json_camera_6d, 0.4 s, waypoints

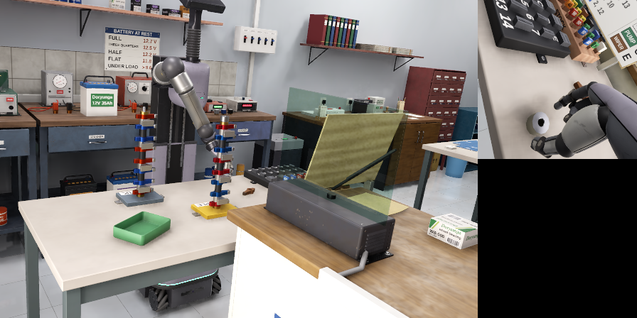R -68 63 1869, -10 96 26, 91 20 -37, 31, tips 13 10 105, 13 71 106, 5 36 62, -8 34 55. Base. Camera 586, 10 -96 -26
{"arm": {"position": [-0.068, 0.063, 1.869], "rotation": [0.410, -0.197, 0.890, 0.906, 0.196, -0.374], "gripper": 0.031, "thumb": [0.013, 0.010, 0.105], "index": [0.013, 0.071, 0.106], "middle": [0.005, 0.036, 0.062], "ring": [-0.008, 0.034, 0.055]}, "base": [0.000, 0.000, 0.000]}

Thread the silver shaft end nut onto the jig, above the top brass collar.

{"arm": {"position": [-0.067, 0.084, 1.875], "rotation": [0.410, -0.197, 0.891, 0.907, 0.193, -0.375], "gripper": 0.026, "thumb": [0.013, 0.015, 0.104], "index": [0.014, 0.065, 0.105], "middle": [0.005, 0.036, 0.062], "ring": [-0.008, 0.034, 0.055]}, "base": [0.000, 0.000, 0.000]}
